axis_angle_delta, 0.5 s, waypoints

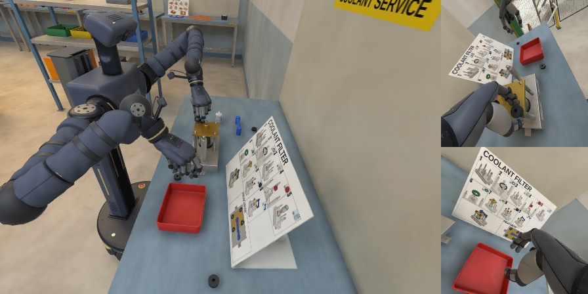R 426 -337 1044, 0 0 -100, 100 -6 0, 40, tips 15 19 124, 24 75 125, 6 74 125, -10 40 66, -21 39 60. L 382 35 1004, 0 0 -100, -53 85 0, 31, tips 15 -25 124, 24 -67 125, 7 -74 125, -10 -40 66, -21 -39 59. Base. Camera 571 -768 1497, -7 78 -62, 99 14 6

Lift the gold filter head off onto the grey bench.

right position: 0.0 0.0 0.0; rotation: -0.27 -0.03 0.96 0.6; gripper: 4.0; thumb: 0.0 0.1 0.0; index: 0.0 0.0 0.0; middle: 0.0 0.0 0.0; little: 0.0 0.0 0.0
left position: 0.1 0.0 0.0; rotation: 0.00 -0.03 1.00 11.4; gripper: 1.1; thumb: 0.2 -1.1 -0.3; index: -0.1 0.6 -0.2; middle: 0.0 0.5 -0.1; ring: 0.0 0.0 -0.3; little: 0.1 0.0 -0.3
base: 0.0 0.0 0.0
